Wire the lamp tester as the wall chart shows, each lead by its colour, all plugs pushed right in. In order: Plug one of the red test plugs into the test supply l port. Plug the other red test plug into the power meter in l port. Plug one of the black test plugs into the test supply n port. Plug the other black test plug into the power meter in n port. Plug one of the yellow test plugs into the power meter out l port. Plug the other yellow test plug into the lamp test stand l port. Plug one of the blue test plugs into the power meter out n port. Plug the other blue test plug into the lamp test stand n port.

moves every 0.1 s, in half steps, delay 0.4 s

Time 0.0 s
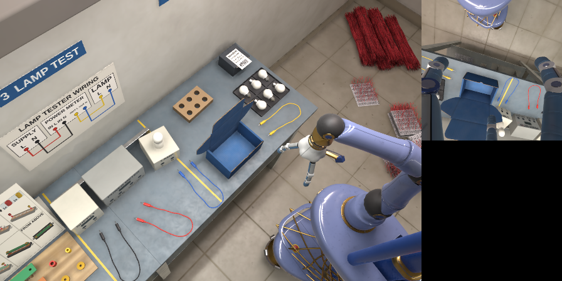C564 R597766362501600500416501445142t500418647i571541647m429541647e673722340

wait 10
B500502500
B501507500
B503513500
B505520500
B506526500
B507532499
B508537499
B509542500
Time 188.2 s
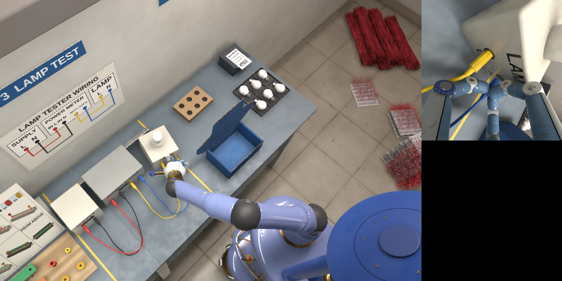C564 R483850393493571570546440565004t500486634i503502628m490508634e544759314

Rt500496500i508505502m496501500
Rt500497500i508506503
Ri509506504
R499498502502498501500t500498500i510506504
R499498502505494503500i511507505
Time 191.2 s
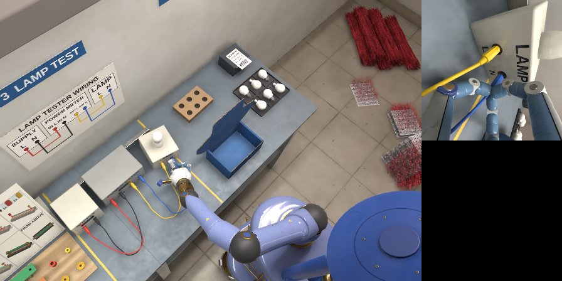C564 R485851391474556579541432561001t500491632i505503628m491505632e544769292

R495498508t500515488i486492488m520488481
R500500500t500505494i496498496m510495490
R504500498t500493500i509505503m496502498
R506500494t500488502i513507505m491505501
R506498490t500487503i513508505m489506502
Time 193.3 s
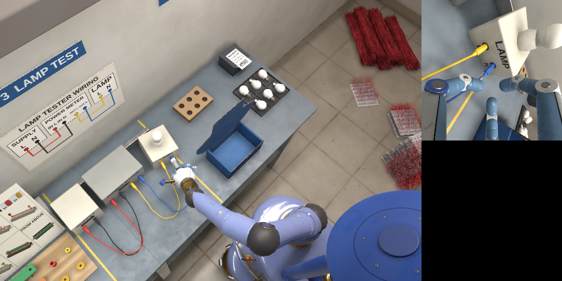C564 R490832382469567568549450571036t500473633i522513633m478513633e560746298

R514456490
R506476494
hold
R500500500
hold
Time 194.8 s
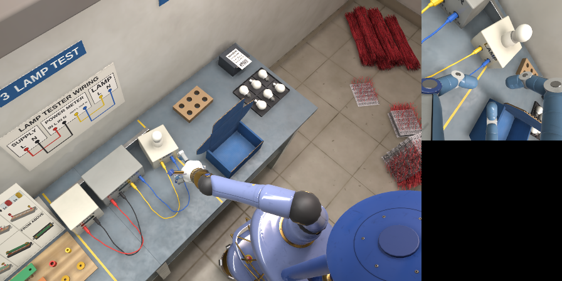C564 R494817377465574557554466577048t500468633i528516633m472516633e580729312

done
